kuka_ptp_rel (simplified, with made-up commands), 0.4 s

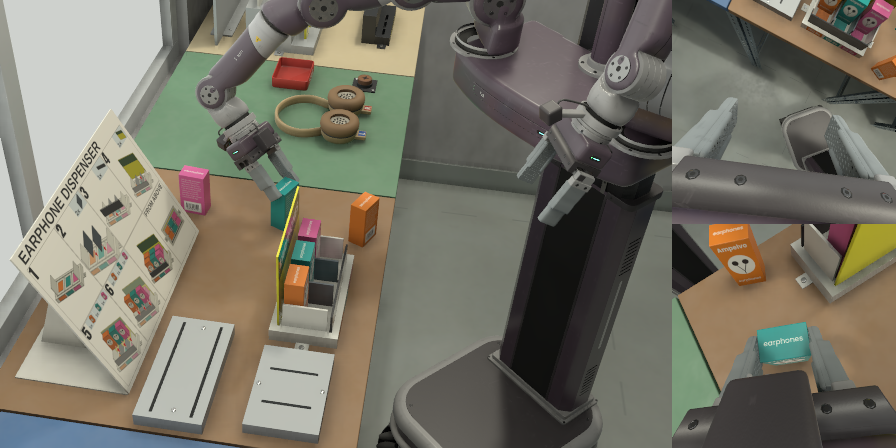R joints 31 81 10 50 -154 -77 23, 443 -306 909, -25 65 -72, 93 36 0, 51. L joints 19 -8 15 144 60 22 77, 328 203 1164, 38 -21 -90, -48 -88 0, 94. Torso joints 850. Base. Camera 1243 855 1958, -49 -60 -63, -80 60 5

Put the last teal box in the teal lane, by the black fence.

R: PTP_REL {A1 0.63, A2 -13.80, A3 5.69, A4 13.26, A5 4.90, A6 6.31, A7 0.85}
R: GRIP(48.5)
L: PTP_REL {A1 0.06, A2 -0.08, A3 -0.01, A4 0.07, A5 -0.02, A6 0.03, A7 -0.03}
